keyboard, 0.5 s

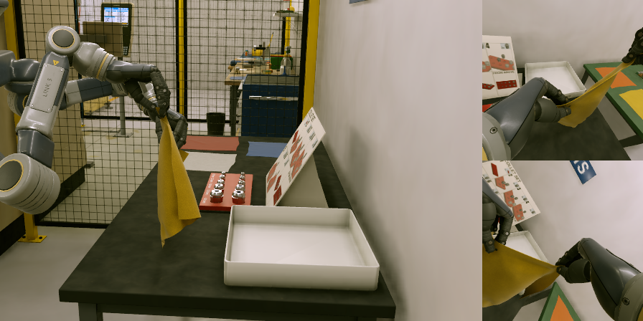R -169 197 1070, 49 85 -16, 84 -42 35, 0, tips 16 45 123, 22 53 127, 5 47 125, -12 47 122, -28 49 110. L -173 311 1199, -4 72 -69, -100 0 5, 0, tips 19 -39 126, 26 -53 126, 7 -50 126, -10 -41 62, -22 -40 56. Base. Camera 554, 1 27 96, 100 -2 0

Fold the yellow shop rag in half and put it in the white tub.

R> d1 r9 s10
